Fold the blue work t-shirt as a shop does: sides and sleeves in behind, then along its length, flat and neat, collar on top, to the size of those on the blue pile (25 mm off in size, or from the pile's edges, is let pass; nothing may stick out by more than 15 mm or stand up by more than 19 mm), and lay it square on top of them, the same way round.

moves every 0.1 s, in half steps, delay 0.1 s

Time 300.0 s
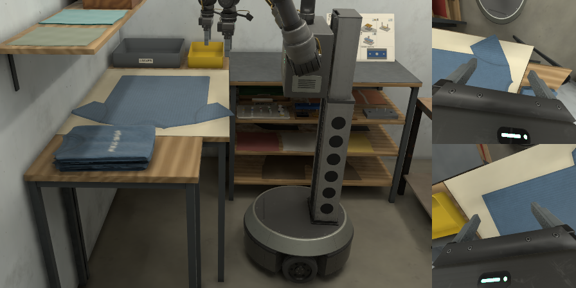C527 R490648825500600500490500400110e546569851 L512630706500600500490500400110e544540649

hold
L495498493500498504500e497502492
L484498481500496509500e493506481
L474496467499492515500e493510472
L465494457497490521500e494510466
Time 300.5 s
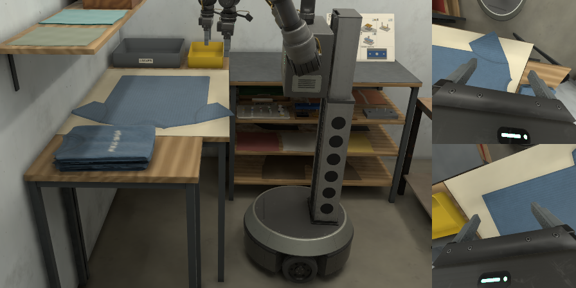C527 R490649825500600500490500400110e546569851 L509629703495600500493499400110e543541646

L459492451497488525500e492514461
L456492448498488528500e488518456
L453492442497486530500e487520454
L448490437496486531500e495514460
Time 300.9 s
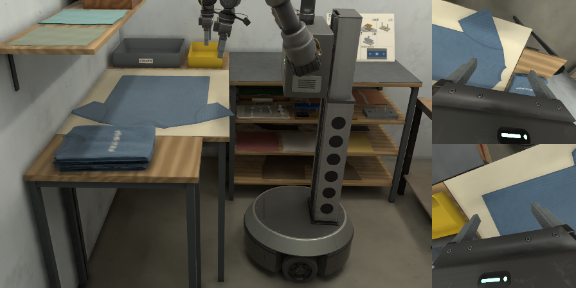C527 R490648825500600500490500400110e546569851 L501628693477597497502498400110e541545637

L445488434496484531500e508508466
L447488435496484531500e515504469
L450488438498484532500e515504474
L453488442498486532500
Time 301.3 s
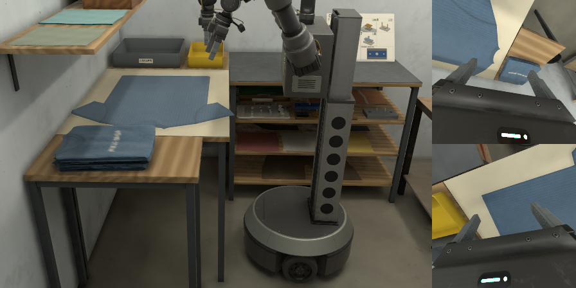C527 R490648825500600500490500400110e546569851 L490626680457590492513498401110e542546630

L454488443497486530500
L459490447496488527500
L464492454498490523500
L471492464498490519500
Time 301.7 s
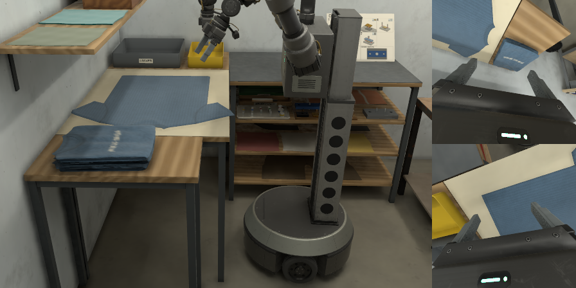C527 R490648825500600500490500400110e546569851 L481624670442580486522499402110e543548626

L481494475498494513500
L490496489
hold
hold
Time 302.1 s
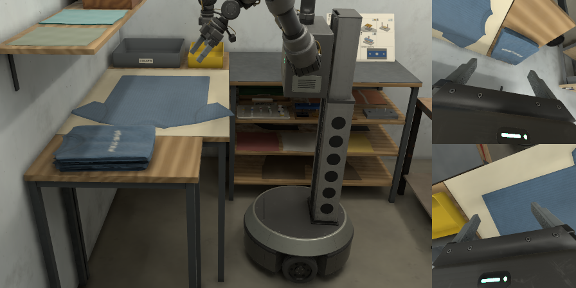C527 R490648825500600500490500400110e546569851 L479623666438577484525500403110e543549624

R500500500500498500460 L503502504500498500460
R499504506500494500460 L506508514503494499460
R498510513500488500460 L512516526504490497460
R495516520500482500460 L516524536505486494460e487486551
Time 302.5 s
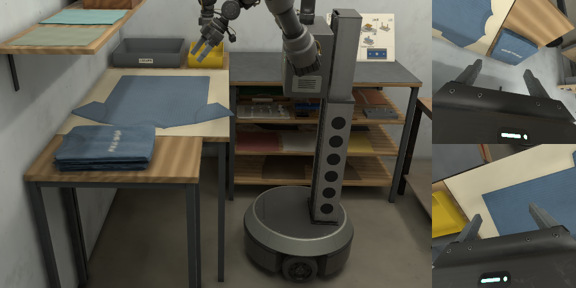C527 R490649826500600500494500400087e546570851 L480624668439577483528501404076e542548628

R494518522500478500463 L520530545508484493500e483486558
R493520523500476500500 L522534551510482494500e479488563
R495522524500474500500 L523538553510480494500
R494524526500470500500 L525542554511478492500
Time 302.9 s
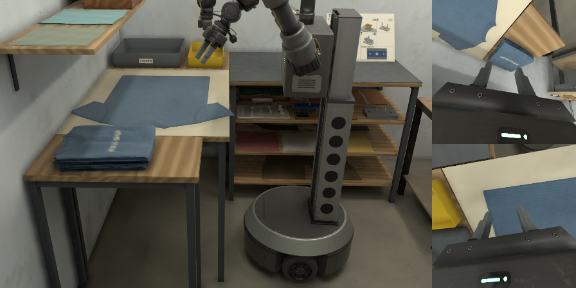C527 R488653831500600500511500401050e546572853 L484631678445581480540505409050e537545641

R493528528500468500500 L525544559511478490500
R493530528500466500500 L527548560512476488500
R492532525500466500500 L527552560514474489500
R491534527500464500500e494528517 L527556560514472489500
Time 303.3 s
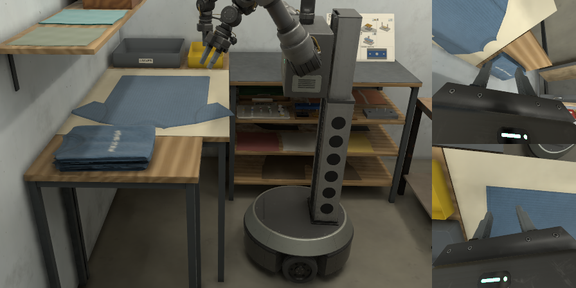C527 R487659836500600500534500406050e545575855 L489641690454586479556509417050e531547654

R492536525500462500500e494530517 L526558557514472489500
R494538526500460500500e494532517 L526560557514470489500
R494540526502460501500e494534517 L526560557514470489500
R496540522500460500500e494534517 L526562552514470489500
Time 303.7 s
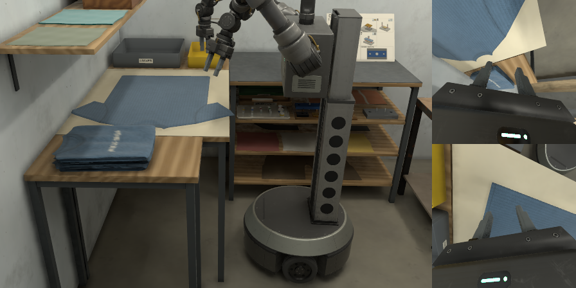C527 R485667842500600500558500419050e543582858 L495653702466591479572511432050e523552667

R495542520500460500500 L522564551514470489500
R494542517500462500500e493532514 L522564546517472488500e462542537
R494542517502462501500e493534514 L521564543517472488500
R498544514500460500500 L520564541516470490500
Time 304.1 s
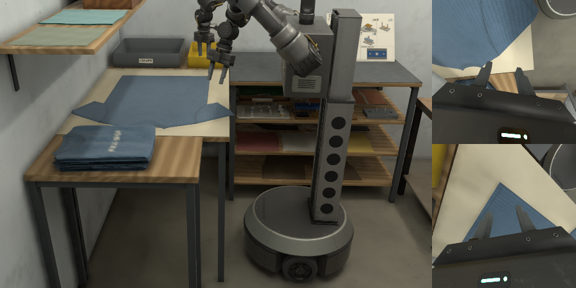C527 R484676846500600500578500438050e541588861 L499666711477596482586511449050e515561675

R498542514500462500500e495530511 L518564537514470489500
R497542512500464500500e496536513 L516564532514472489500
R497542510499464502500 L513562528514474489500
R499542506500464500500 L512560526513476491500
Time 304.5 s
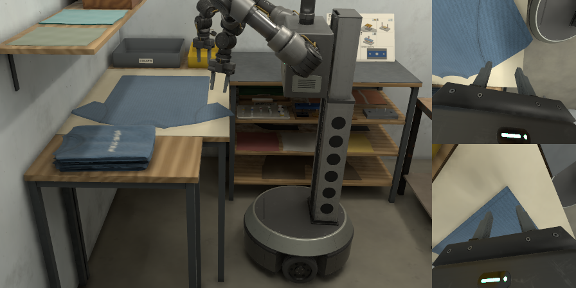C527 R484684848500600500592500460050e540595863 L503679718488599488595508469050e507572678

R499540506500468500500e494532508 L512556521511476490500
R498536504500470500500e494534508 L509554518511476492500
R498536504500472500500e497528507 L506550514511478492500
R499532502500474500500e496524505 L505546513510482494500
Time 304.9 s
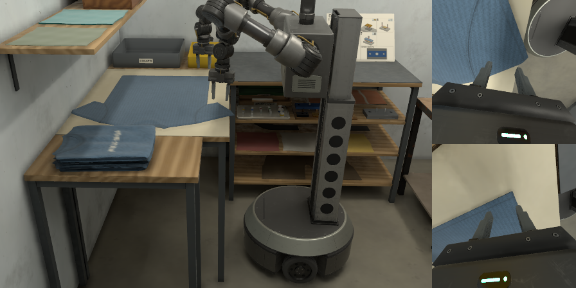C527 R484692849500600500598499481050e539601864 L504690722495600494599504485050e500582678

R502530501502476501500e497524505 L506542512510484494500
R500524500501480503500e499522506 L505536507509486495500
R500520500500484500500 L504528506506486496500
R500512500 L503516504504492497500
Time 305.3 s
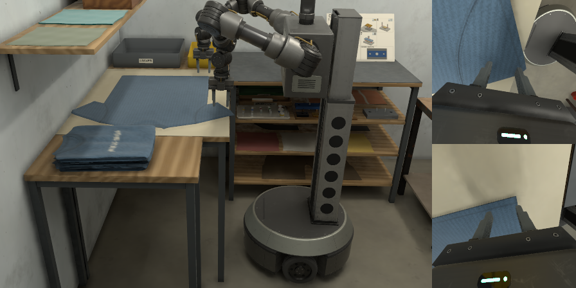C527 R484697849500600500600500496050e538605865 L505697724499600499600500496050e497590677

R501506498500496500500
hold
hold
hold
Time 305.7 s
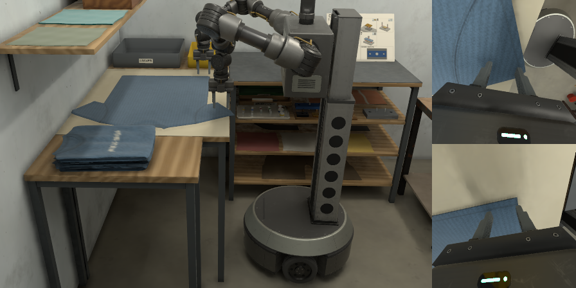C527 R484698849500600500600500498050e538605865 L506698724500600500600500497050e496590676

R500502500 L500504500
R500506500 L500508500
R501510498 L500512500
R501512498 L500512500
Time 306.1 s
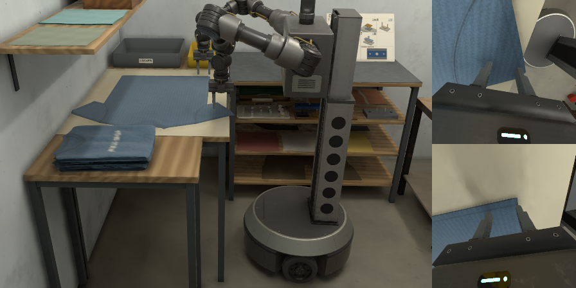C527 R484699849500600500600500497050e538606865 L505699724500600500600500497050e496592677

R501512498 L500512500
R501512498 L501512498
R501512498 L501512498
R499512497 L500512500
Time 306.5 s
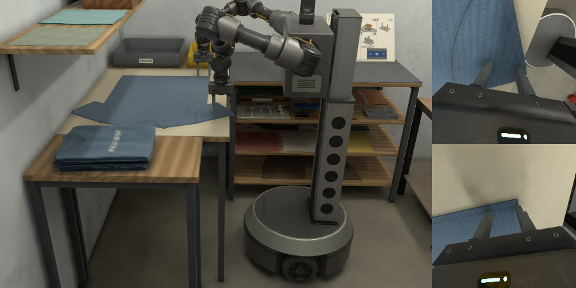C527 R484702849500600500600500497050e537607865 L505702724500600500600500497050e495594677

R499510497 L500512500
R499510497e502518505 L500512500
R501512498 L500510500
R500514500 L502510501
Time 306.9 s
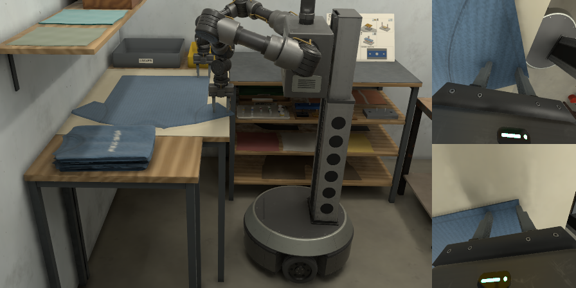C527 R484704848500600500600500497050e537610865 L505704724500600500600500497050e495596678

R500498500 L500500500
hold
hold
hold
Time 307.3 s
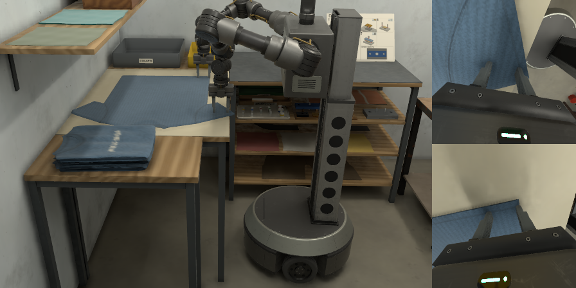C527 R483704848500600500600500497050e537610865 L505704724500600500600500497050e495595678

hold
hold
R499502502
R502504501 L500502500
R502504501 L500504500
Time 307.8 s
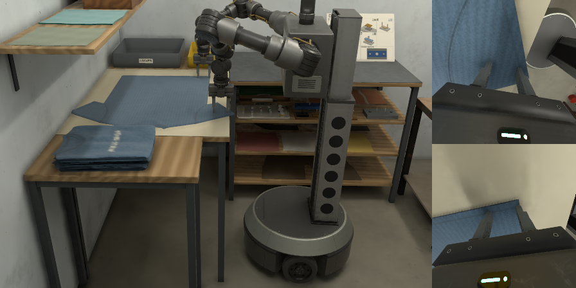C527 R484704848500600500600500498050e537610865 L505704724500600500600500497050e495596678

R502506501
hold
L500504500
hold
L500506500
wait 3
R500506500 L500504500
R500506500499500497495 L500504500500500500495
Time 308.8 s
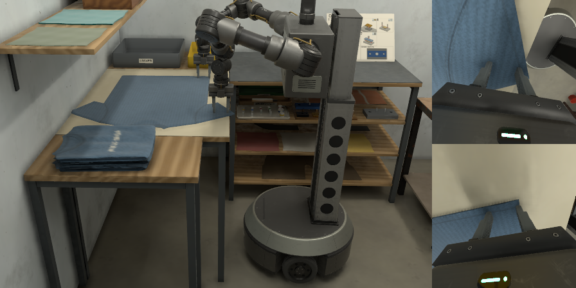C527 R484704848499600500600501498050e537610865 L505704724500600500600500497050e494596678

hold
L500506500
R502508501
hold
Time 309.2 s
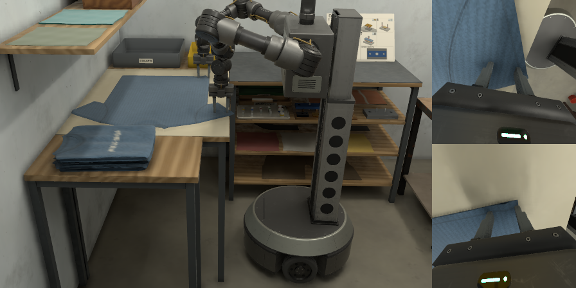C527 R483704848500600500600500497045e537610865 L505704724500600500600500497045e494596678

R502506501500500500497 L500504500
hold
L500506500
hold
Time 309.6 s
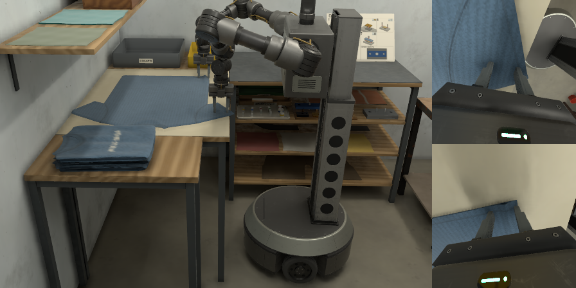C527 R483704848499600500600501497043e537610865 L505704724500600500600500497045e494596678

R502508501
L500504500
R502506501501500498503
hold
R502508501 L500506500
R502508501499500497497
hold
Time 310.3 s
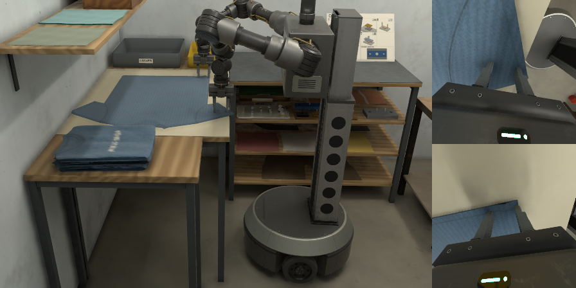C527 R483704848499600500600501497046e537610865 L506704724500600500600500497045e494596678

R502506501
hold
R502508501 L500504500
hold
hold
R502506501501500498503 L500506500
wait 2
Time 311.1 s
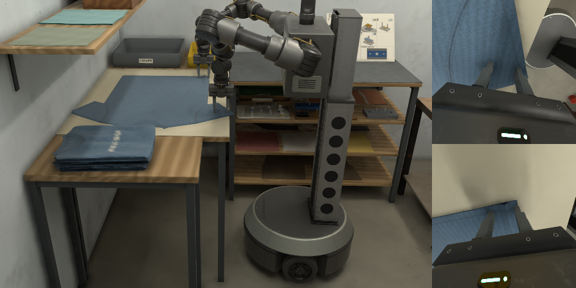C527 R484704848500600500600500497046e537610865 L506704724500600500600500497045e494596678

R502508501498500499497
hold
L500504500
R502506501501500498500
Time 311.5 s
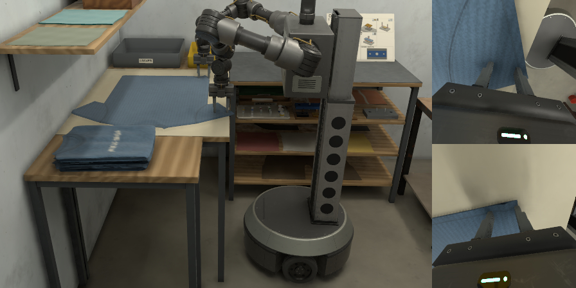C527 R484704848499600500600501497043e537611866 L506704724500600500600500497045e494596678

L500506500
R502508501
hold
R502506501499500497503
hold
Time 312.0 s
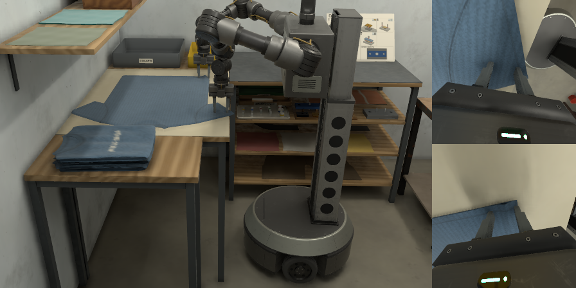C527 R484704848499600500600501497043e537610865 L506704724500600500600500497045e494596678

R500508500
R500508500501500498497 L500504500
hold
L500506500
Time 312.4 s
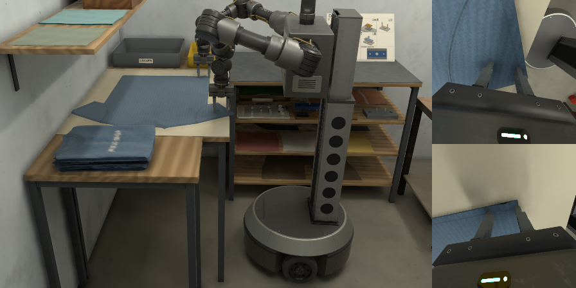C527 R483704848500600500600500497043e537610865 L506704724500600500600500497045e494596678

hold
R502506501
hold
R502508501
R502508501500500500503
L500504500
hold
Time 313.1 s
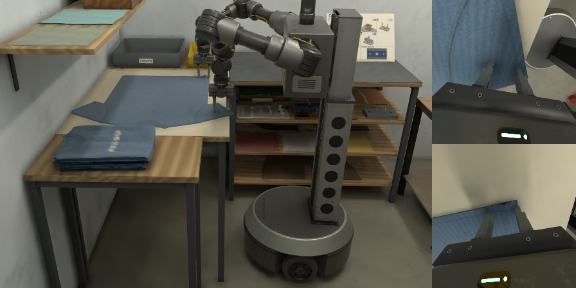C527 R484704848499600500600501497046e537611865 L506704724500600500600500497045e494596678

R502506501499500497497 L500506500
hold
R500508500499500497490
hold
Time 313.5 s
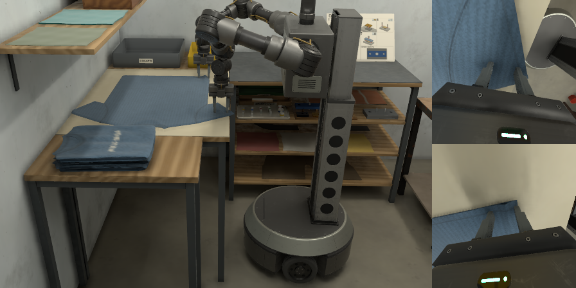C527 R483704848500600500600500497035e537611865 L506704724500600500600500497045e494596678

R502506501501500498510
hold
R502508501500500500505 L500504500500500500495
hold
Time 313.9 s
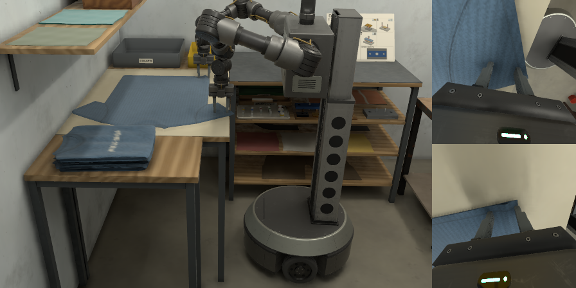C527 R484704848499600500600501497043e537611865 L506704724500600500600500497041e494596678

L500506500
R502506501
hold
hold
R502508501
hold
L500504500
R502506501
L500506500
R502508501
hold
hold
R502506501
hold
R502508501
hold
L500504500
R502506501
L498506499
R502508501
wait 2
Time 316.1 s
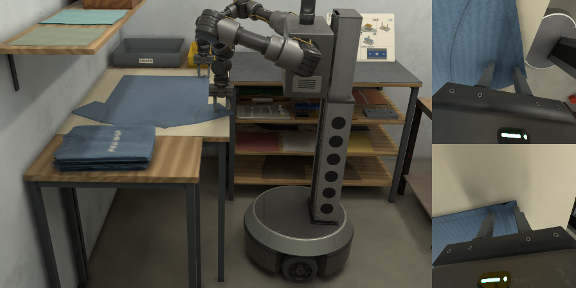C527 R484704848499600500600501497040e537611866 L506704724500600500600500497040e494596677

R502506501
hold
R502508501 L500504500
hold
L500506500
R502506501
hold
hold
R502508501
hold
hold
R502506501
hold
hold
R502508501 L500504500
hold
R502506501
L500506500
hold
R502508501
hold
hold
R502506501
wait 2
R502508501 L500504500
R502508501499500497495 L500504500500500500495
R502506501
L500506500
